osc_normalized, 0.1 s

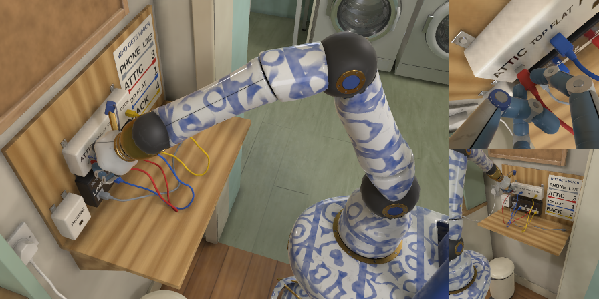R 668 129 183, 70 -11 -70, -69 -33 -64, 20, tips 0 28 100, 17 7 145, -8 -1 141. Base. Camera 224 568 827, 22 -65 -73, -95 -33 0

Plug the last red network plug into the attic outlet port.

[0.000, 0.000, 0.000, 0.000, 0.000, 0.000, 0.93, 0.000, 0.000, 0.000, 0.000, 0.000, 0.000, 0.000, 0.000, 0.000, 0.000, 0.000, 0.000]
